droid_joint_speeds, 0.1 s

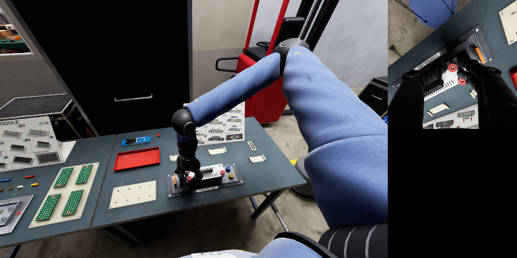R joints 98 26 -115 133 -69 -9 142, 493 -69 107, 0 0 -100, 61 79 0, 20, tips 0 -22 176, 15 19 178, -15 22 178. Torso joints 809. Base. Head -12 43. Camera 138 -22 780, 71 -14 -68, -20 -98 0

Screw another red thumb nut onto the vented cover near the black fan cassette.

[0.06, -0.03, -0.09, -0.02, 0.07, 0.01, -1.82, 0.83, 0.000, -0.011, 0.002, 0.000, 0.000, 0.000, 0.000, -0.021, 0.000, -0.001, 0.000, 0.000, 0.00, 0.00, 0.00]
